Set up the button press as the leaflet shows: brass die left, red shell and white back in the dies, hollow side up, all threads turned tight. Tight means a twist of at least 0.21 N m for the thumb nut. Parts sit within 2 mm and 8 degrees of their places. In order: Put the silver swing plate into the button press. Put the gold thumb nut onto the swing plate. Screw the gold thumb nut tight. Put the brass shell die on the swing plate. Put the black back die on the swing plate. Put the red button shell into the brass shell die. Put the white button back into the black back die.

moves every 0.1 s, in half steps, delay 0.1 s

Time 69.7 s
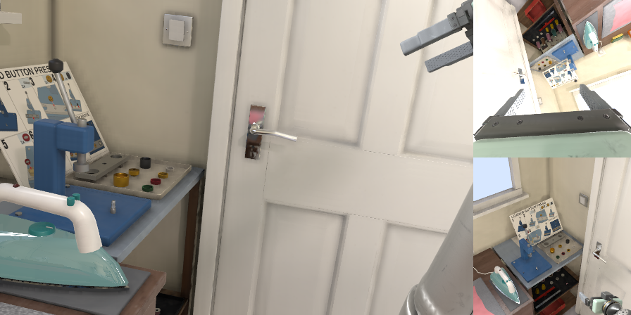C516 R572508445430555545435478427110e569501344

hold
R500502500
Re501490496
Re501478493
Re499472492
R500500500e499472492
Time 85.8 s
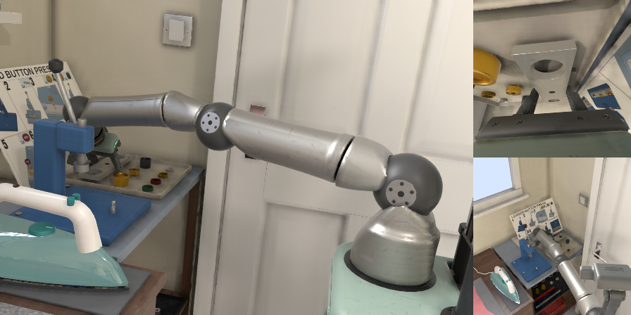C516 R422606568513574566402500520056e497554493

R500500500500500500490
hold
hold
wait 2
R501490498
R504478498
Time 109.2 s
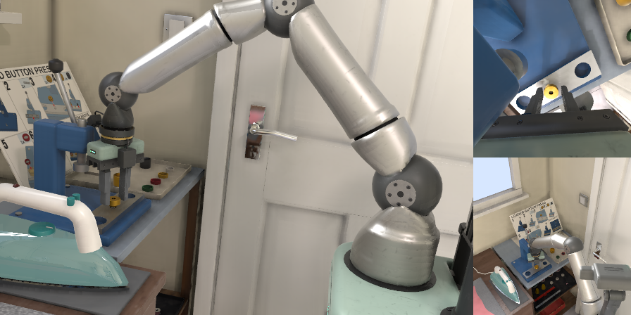C516 R446599488500600500555500583036e523494480

R500502500501398498500
R500502503500398500500
R500500500500398500500
R498500499500406500500
R500500500500442500500
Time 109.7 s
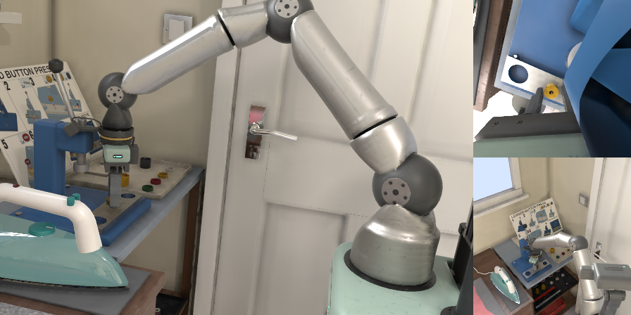C516 R446600488500600500462500593036e524496488

R500500500
R501500498500498500500
hold
R500500500500508500486
R500500500500542500500
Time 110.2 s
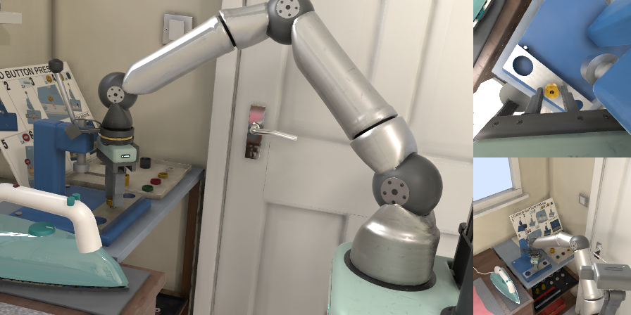C516 R446599488500600500448500585036e525497490

R500500500500578500500
R499500502500596500500
R499500502500602500500e494492475
R499500502500604500500
R499500502500604500500
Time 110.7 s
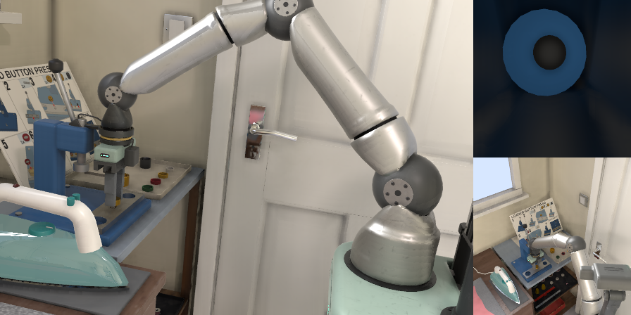C516 R446600488500600500524500597029e524495484

R499500502500604500500
R500500503500590500510
R500500503500516500508
R500500500500436500500
R500500500500400500500e509508533
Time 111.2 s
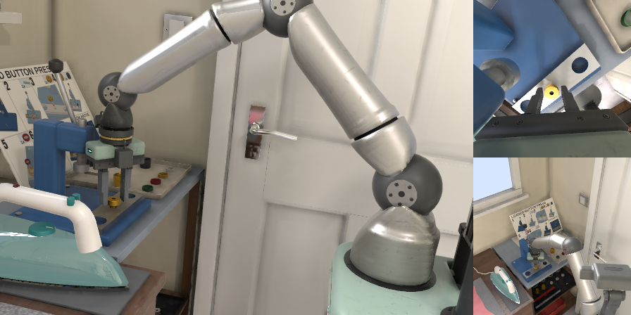C516 R446600488500600499570500571036e522494478

R500500500500394500500
R500500500500396500500
R500500500500396500500
R500500500500396500500
R500500500500410500486e508512532
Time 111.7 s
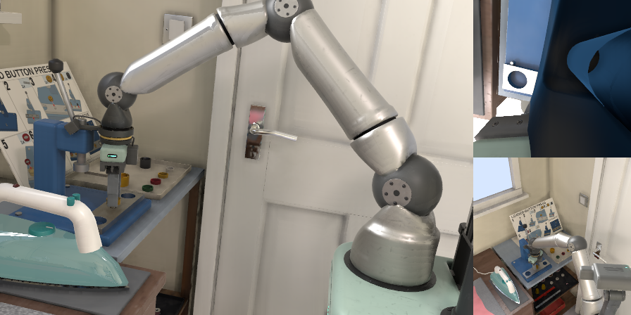C516 R446600488500600500478500598036e524496487

R500500500500484500500
R499500502500564500500
R499500502502600501500
R499500502502606501500
R499500502500608500500
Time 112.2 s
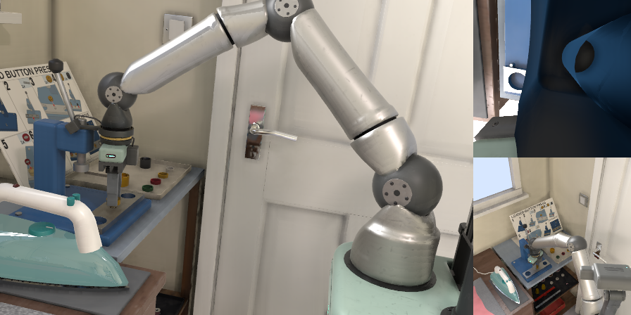C516 R446599488500600500503500600028e524496486

R499500502500606500500
R500500503500606500500e493494474
R500500503500592500510
R500500503500516500508
R499500502500438500500
